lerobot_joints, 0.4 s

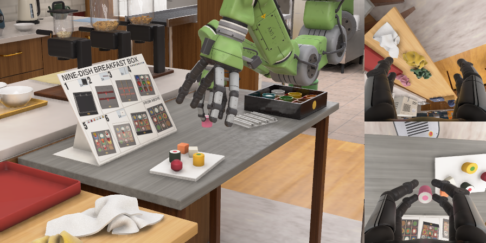R joints -30 -4 31 91 106 165 57, 413 0 122, 0 1 -100, 19 98 1, 25, tips 18 -20 147, 18 21 147, -18 22 148, -18 -23 148. L joints 74 -10 79 66 127 154 2, 254 633 322, 27 26 -93, -69 72 0, 126, tips 18 74 147, 18 -74 147, -18 -74 147, -18 74 147. Torso joints 792. Base. Camera -78 1765 642, 30 -91 -28, -95 -32 0
{"right_j1.pos": -30.3, "right_j2.pos": -3.9, "right_j3.pos": 31.5, "right_j4.pos": 91.2, "right_j5.pos": 105.6, "right_j6.pos": 164.7, "right_j7.pos": 56.5, "right_grip.pos": 20, "right_thumb_x.pos": 18.3, "right_thumb_y.pos": -20.4, "right_thumb_z.pos": 146.7, "right_index_x.pos": 18.4, "right_index_y.pos": 20.6, "right_index_z.pos": 146.6, "right_middle_x.pos": -18.4, "right_middle_y.pos": 22.4, "right_middle_z.pos": 147.8, "right_ring_x.pos": -18.4, "right_ring_y.pos": -23.5, "right_ring_z.pos": 147.5, "left_j1.pos": 74.2, "left_j2.pos": -9.7, "left_j3.pos": 78.9, "left_j4.pos": 65.6, "left_j5.pos": 127.2, "left_j6.pos": 153.7, "left_j7.pos": 2.0, "left_grip.pos": 100, "left_thumb_x.pos": 18.4, "left_thumb_y.pos": 74.0, "left_thumb_z.pos": 146.6, "left_index_x.pos": 18.4, "left_index_y.pos": -74.1, "left_index_z.pos": 146.5, "left_middle_x.pos": -18.4, "left_middle_y.pos": -74.1, "left_middle_z.pos": 146.5, "left_ring_x.pos": -18.4, "left_ring_y.pos": 74.1, "left_ring_z.pos": 146.5, "t1.pos": 792.2, "forward.pos": 0.0, "left.pos": 0.0, "turn_left.pos": 0.0}

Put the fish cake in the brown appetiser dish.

{"right_j1.pos": -13.8, "right_j2.pos": -5.6, "right_j3.pos": 33.9, "right_j4.pos": 90.1, "right_j5.pos": 104.5, "right_j6.pos": 165.1, "right_j7.pos": 64.2, "right_grip.pos": 20, "right_thumb_x.pos": 18.4, "right_thumb_y.pos": -20.6, "right_thumb_z.pos": 146.8, "right_index_x.pos": 18.4, "right_index_y.pos": 21.0, "right_index_z.pos": 146.9, "right_middle_x.pos": -18.4, "right_middle_y.pos": 15.0, "right_middle_z.pos": 145.3, "right_ring_x.pos": -18.4, "right_ring_y.pos": -14.4, "right_ring_z.pos": 144.7, "left_j1.pos": 74.2, "left_j2.pos": -9.6, "left_j3.pos": 78.8, "left_j4.pos": 65.6, "left_j5.pos": 127.3, "left_j6.pos": 153.7, "left_j7.pos": 2.0, "left_grip.pos": 100, "left_thumb_x.pos": 18.4, "left_thumb_y.pos": 74.0, "left_thumb_z.pos": 146.6, "left_index_x.pos": 18.4, "left_index_y.pos": -74.1, "left_index_z.pos": 146.5, "left_middle_x.pos": -18.4, "left_middle_y.pos": -74.1, "left_middle_z.pos": 146.5, "left_ring_x.pos": -18.4, "left_ring_y.pos": 74.1, "left_ring_z.pos": 146.5, "t1.pos": 792.2, "forward.pos": 0.0, "left.pos": -0.2, "turn_left.pos": 0.0}
